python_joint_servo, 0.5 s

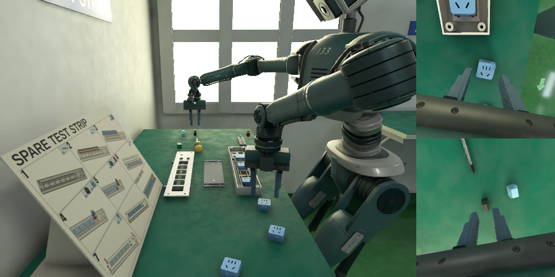R joints 87 57 -103 64 -84 76 -86, 525 -467 65, 0 0 -100, 100 4 0, 26. L joints 98 62 -123 134 -107 69 -28, 304 232 50, 0 0 -100, -98 22 0, 50. Torso joints 386. Base. Camera 453 887 402, 0 -96 -30, -100 0 0
right.servo_j([1.514, 0.995, -1.791, 1.108, -1.472, 1.320, -1.502])
right.gripper.move(0.026)
left.servo_j([1.704, 1.076, -2.151, 2.342, -1.861, 1.203, -0.491])
left.gripper.move(0.050)
torso.move(0.386)
base.move(0.000, 0.000, 0.000)

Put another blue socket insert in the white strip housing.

left.servo_j([1.613, 1.046, -2.177, 2.289, -1.954, 1.141, -0.464])
